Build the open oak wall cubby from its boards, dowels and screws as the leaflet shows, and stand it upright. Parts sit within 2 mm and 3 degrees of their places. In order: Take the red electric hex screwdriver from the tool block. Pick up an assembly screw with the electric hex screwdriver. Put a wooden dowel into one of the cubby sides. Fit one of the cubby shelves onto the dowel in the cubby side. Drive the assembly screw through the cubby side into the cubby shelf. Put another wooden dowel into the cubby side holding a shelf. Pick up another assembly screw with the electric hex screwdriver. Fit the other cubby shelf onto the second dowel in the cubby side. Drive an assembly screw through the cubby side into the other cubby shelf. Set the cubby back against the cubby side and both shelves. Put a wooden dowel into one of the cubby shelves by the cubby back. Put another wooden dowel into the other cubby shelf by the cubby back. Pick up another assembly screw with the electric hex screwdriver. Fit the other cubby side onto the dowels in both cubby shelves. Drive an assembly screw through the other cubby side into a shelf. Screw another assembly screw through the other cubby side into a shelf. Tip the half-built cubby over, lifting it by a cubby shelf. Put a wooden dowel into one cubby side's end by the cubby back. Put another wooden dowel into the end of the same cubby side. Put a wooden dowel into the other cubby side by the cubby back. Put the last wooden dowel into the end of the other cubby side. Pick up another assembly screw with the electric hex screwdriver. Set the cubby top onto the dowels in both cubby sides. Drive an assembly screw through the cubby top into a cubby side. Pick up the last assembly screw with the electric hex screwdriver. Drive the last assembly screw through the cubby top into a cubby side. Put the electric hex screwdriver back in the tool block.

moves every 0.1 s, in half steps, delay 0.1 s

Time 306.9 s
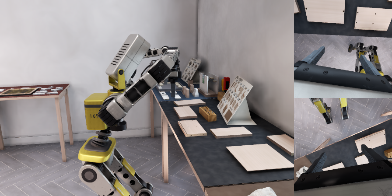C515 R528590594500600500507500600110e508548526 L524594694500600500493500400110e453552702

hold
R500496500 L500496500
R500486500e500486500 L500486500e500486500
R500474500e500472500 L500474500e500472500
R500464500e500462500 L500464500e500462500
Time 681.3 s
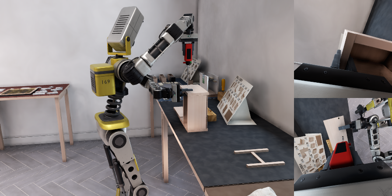C515 R558545664500600500401500489042e530510601 L564601650600499509501600499016e490595714

hold
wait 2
R502510501
R502520504
R502522504
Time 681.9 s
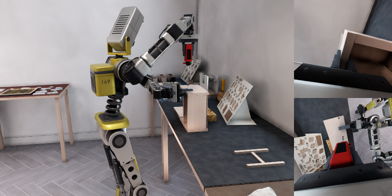C515 R558547664500600500401500489042e530510601 L564601650600499509501600499016e490595714

R502520504 L497518500496500505500
R502520501
R502516501
R500508500
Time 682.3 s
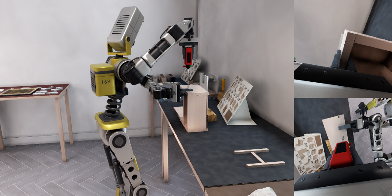C515 R558552665500600499401500489042e531512600 L564601650600499509501600499016e490595714

hold
hold
R502498501
hold
hold
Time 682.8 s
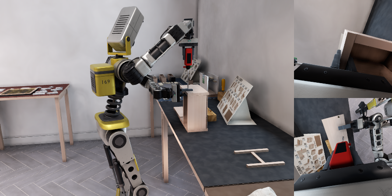C515 R558552665500600500401500489042e532512599 L564601650600499509501600499016e490595714

hold
hold
R500510500
R500520500
hold
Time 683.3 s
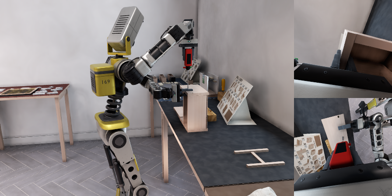C515 R558554665500600499401500489042e532512599 L564601650600499509501600499016e490595714

R502502501
hold
hold
hold
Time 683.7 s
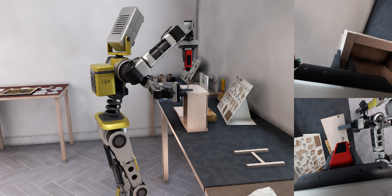C515 R558555665500600500401500489042e533513599 L564601650600499509501600499016e490595714

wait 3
R502502501
R502508501
R502512501
R500516500
